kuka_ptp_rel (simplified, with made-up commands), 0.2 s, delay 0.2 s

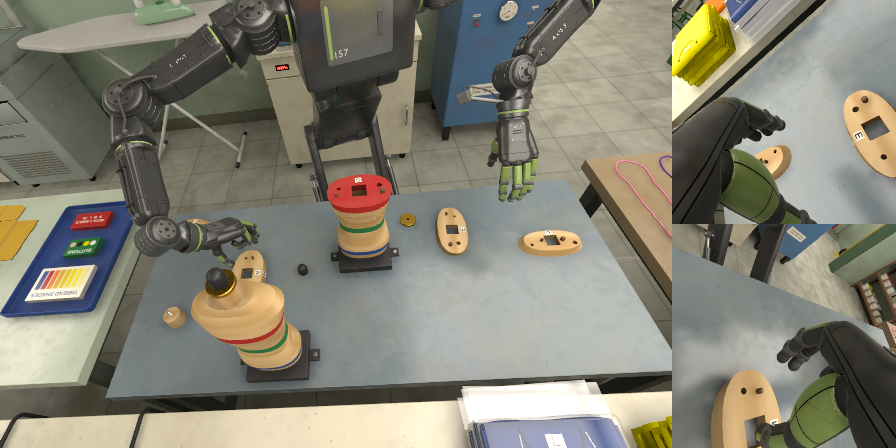R joints 58 72 -83 76 125 -85 -138, 349 -410 68, 10 18 -98, -62 78 8, 64, tips 15 7 124, 24 86 125, 7 86 126, -10 41 65, -21 39 60. L joints 100 64 -125 129 38 -49 72, 421 219 145, 0 1 -100, -97 26 0, 96, tips 15 10 124, 21 -101 126, 3 -104 125, -13 -105 122, -28 -103 103. Torso joints 444. Base. Camera 881 -232 738, -62 8 -78, 27 96 -11

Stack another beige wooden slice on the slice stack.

R: PTP_REL {A1 -2.56, A2 3.20, A3 0.88, A4 2.73, A5 4.72, A6 7.33, A7 8.16}
L: GRIP(95.9)
